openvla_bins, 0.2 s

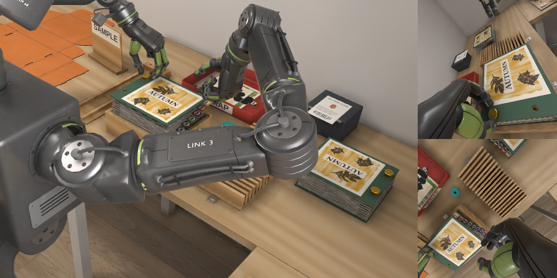R -14 -129 1154, -78 2 63, 32 87 37, 21, tips 15 29 124, 24 64 125, 6 65 125, -10 40 66, -21 39 60. L -162 -178 1367, -7 79 62, -96 -22 18, 22, tips 13 -29 123, 24 -66 125, 6 -66 125, -10 -40 64, -21 -39 58. Base. Camera 1632, 7 -78 -62

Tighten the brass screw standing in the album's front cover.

128 128 128 128 128 128 54 128 128 128 128 128 128 128 128 128 128 128 128 128 128 128 125 129 127 128 126 126 85 129 129 128 128 128 128 128 128 128 128 128 128 128 128 129 128 128 128
